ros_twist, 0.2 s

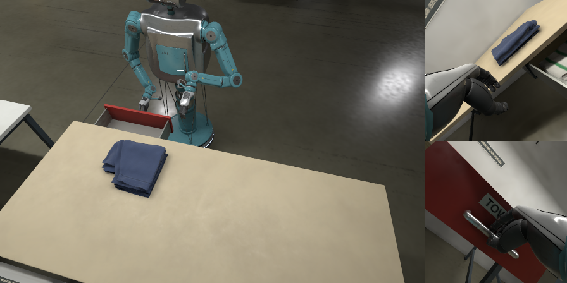R 318 -212 696, 71 -1 -70, 70 -1 71, 3, tips 17 33 124, 26 50 124, 5 51 123. L 407 154 903, 21 0 -98, -98 0 -21, 40, tips 15 -20 124, 21 -74 125, 4 -74 125. Base. Camera 1340 553 1951, -59 -14 -80, -24 97 1

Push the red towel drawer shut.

right_twist: {linear: {x: 0.000, y: 0.000, z: 0.000}, angular: {x: 0.00, y: 0.00, z: 0.00}}
right_gripper: {position: 0.000}
right_thumb: {thumb_x: 0.000, thumb_y: 0.000, thumb_z: 0.000}
right_index: {index_x: 0.004, index_y: -0.005, index_z: -0.007}
right_middle: {middle_x: 0.000, middle_y: 0.000, middle_z: 0.000}
left_twist: {linear: {x: 0.000, y: 0.000, z: 0.000}, angular: {x: 0.00, y: 0.00, z: 0.00}}
left_gripper: {position: 0.040}
left_thumb: {thumb_x: 0.000, thumb_y: 0.000, thumb_z: 0.000}
left_index: {index_x: 0.000, index_y: 0.000, index_z: 0.000}
left_middle: {middle_x: 0.000, middle_y: 0.000, middle_z: 0.000}
cmd_vel: {linear: {x: 0.043, y: 0.000}, angular: {z: 0.00}}
